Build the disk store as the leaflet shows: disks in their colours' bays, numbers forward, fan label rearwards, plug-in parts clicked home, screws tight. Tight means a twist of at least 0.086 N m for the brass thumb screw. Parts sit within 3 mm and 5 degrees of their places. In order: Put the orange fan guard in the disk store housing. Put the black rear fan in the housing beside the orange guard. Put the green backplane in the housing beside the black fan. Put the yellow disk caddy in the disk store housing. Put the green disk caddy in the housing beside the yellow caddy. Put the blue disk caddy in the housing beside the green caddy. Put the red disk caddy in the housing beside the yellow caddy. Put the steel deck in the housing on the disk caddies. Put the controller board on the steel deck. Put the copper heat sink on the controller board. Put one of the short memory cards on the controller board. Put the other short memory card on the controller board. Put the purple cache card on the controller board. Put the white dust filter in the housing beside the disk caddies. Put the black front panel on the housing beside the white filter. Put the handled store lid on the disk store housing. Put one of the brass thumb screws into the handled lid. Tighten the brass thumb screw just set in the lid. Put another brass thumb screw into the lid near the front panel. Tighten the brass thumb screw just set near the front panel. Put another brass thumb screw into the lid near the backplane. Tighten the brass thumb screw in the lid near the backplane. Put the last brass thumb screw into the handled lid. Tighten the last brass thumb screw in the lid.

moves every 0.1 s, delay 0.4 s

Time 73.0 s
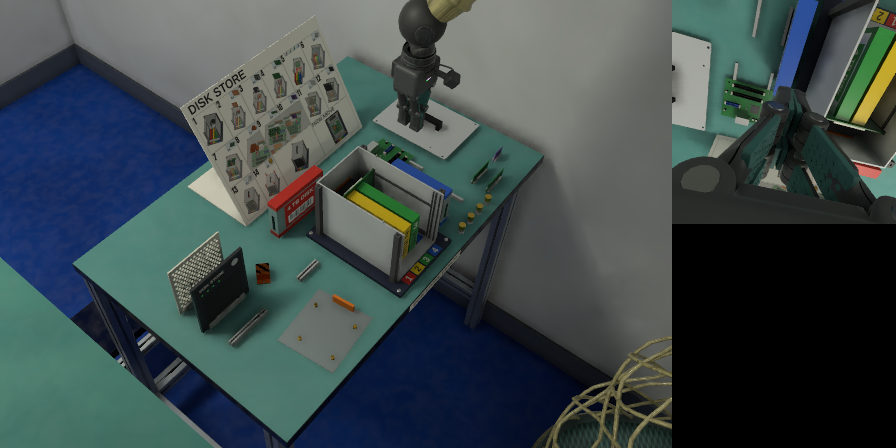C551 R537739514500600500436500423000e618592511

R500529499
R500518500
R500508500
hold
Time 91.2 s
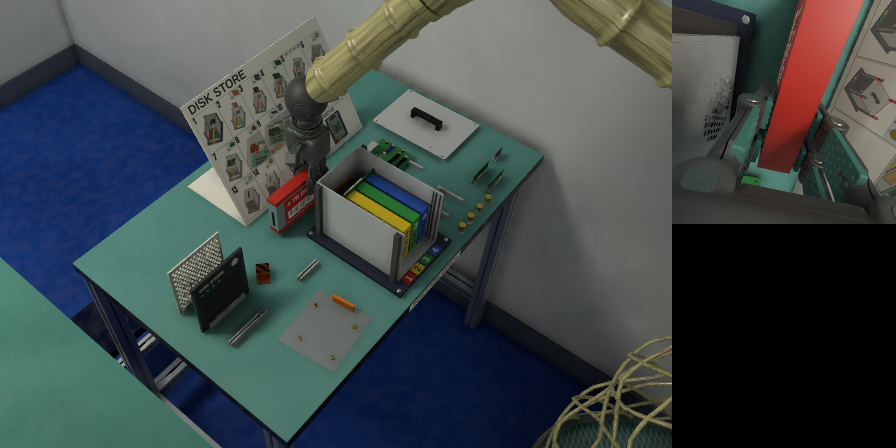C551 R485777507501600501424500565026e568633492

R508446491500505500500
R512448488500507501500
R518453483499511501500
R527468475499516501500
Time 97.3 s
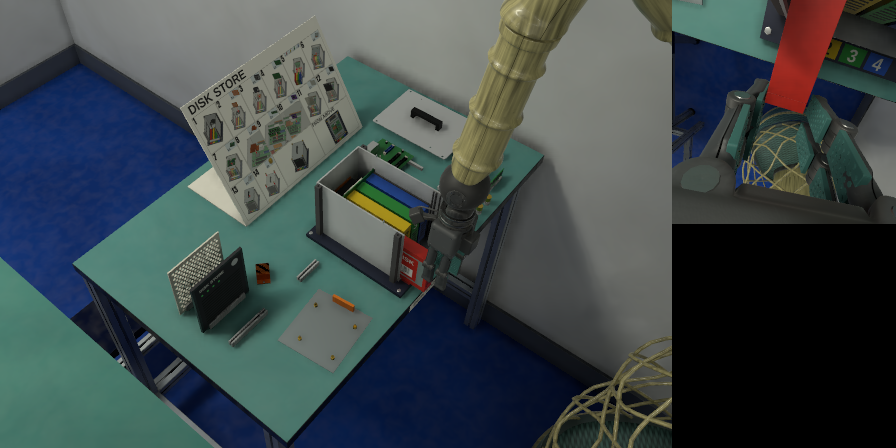C551 R553775446494600493563509577038e580599453

hold
hold
hold
R499500500
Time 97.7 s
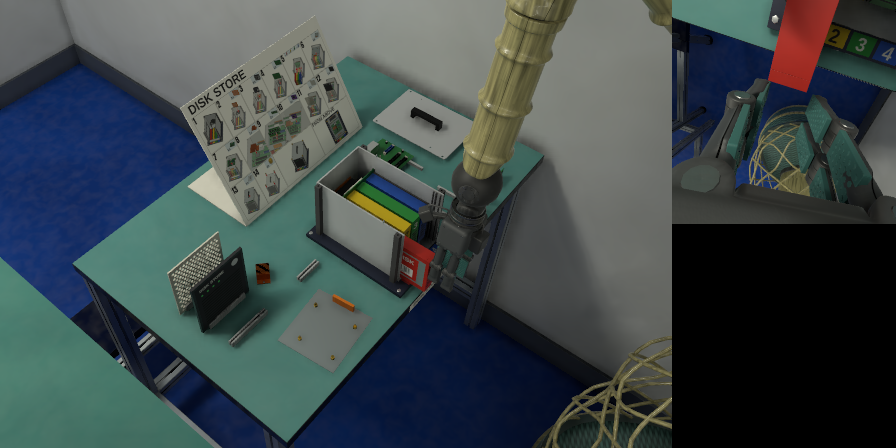C551 R555774444491599489563514577038e582599462

R494500505
R488500510
R482500515
R477500519
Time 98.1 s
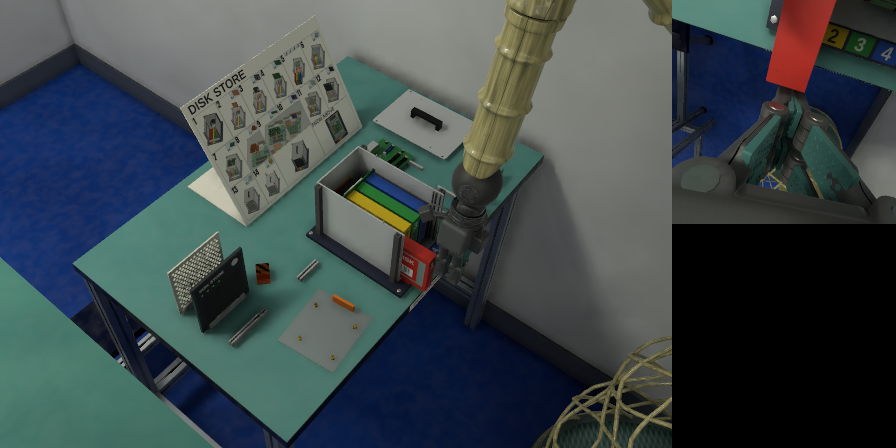C551 R555774444491599489563514576000e582599462

R475500521
R476500520
R479500517
R483501513
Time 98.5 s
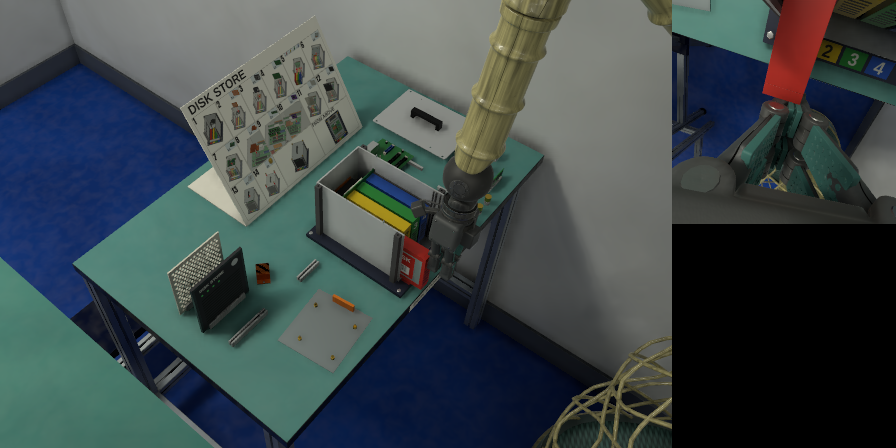C551 R550774448491599489563514577000e582600463

R488500509
R491499507
hold
R498500502
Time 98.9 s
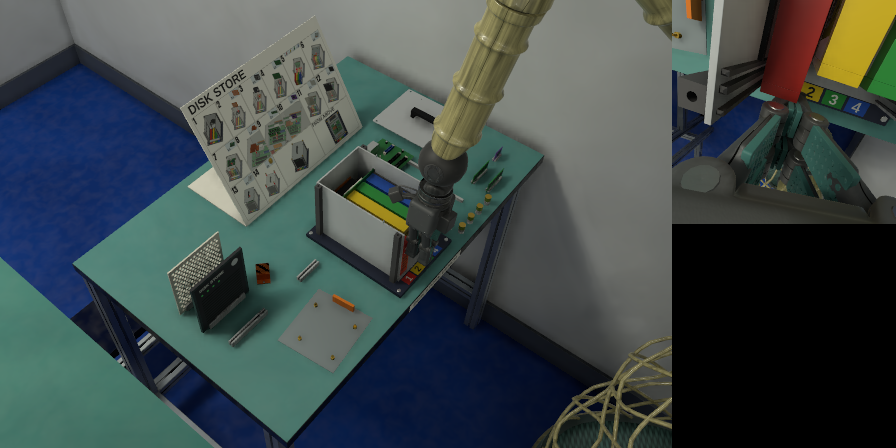C551 R540774457491599489563514577000e580602466

hold
hold
R505497495
R512491490501500500526
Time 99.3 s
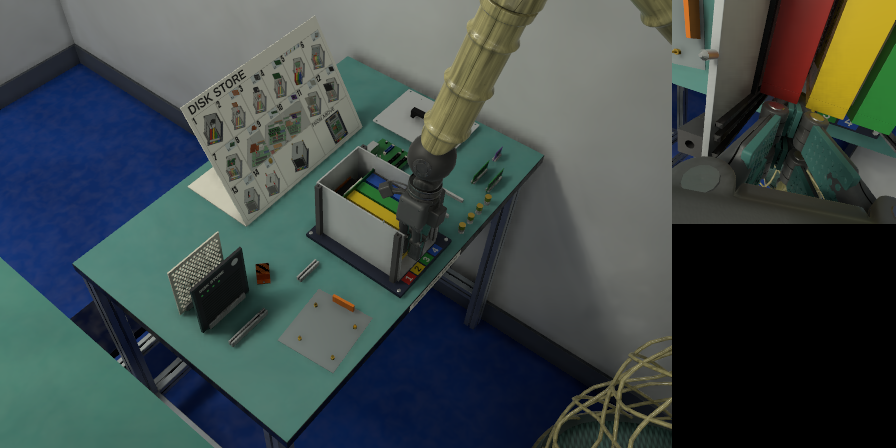C551 R537774459492599489563514577000e580603466

R516477487
R513462489500500500500
R508452494e535464479
R501449497e537465473
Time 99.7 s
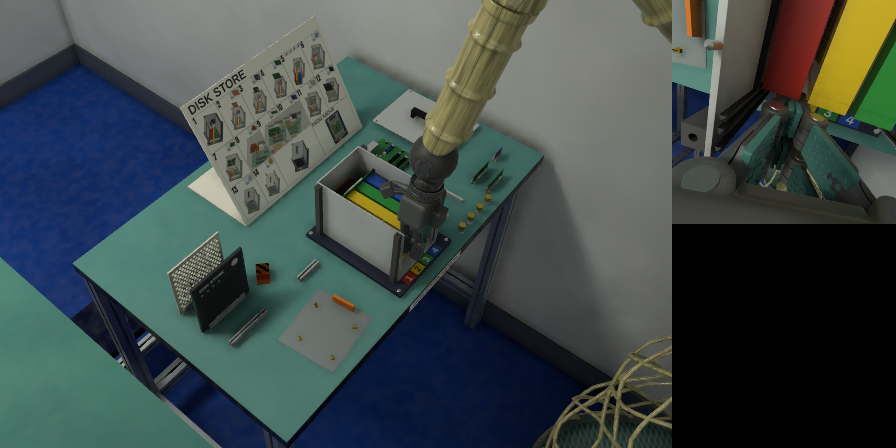C551 R538774458491599489563514577000e580602466

R488455494501499499500e528475466
R475463489502498498500
R462477485503497497500
R455491482504496497500
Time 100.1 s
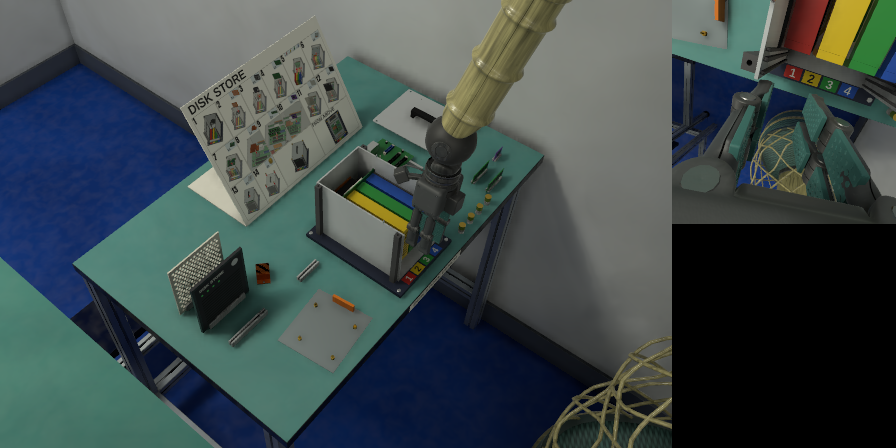C551 R543757455491599489563514577032e591590458

R458512483504496497500
R465528486503497498500
R472540490502498499500
R477546492502498500500
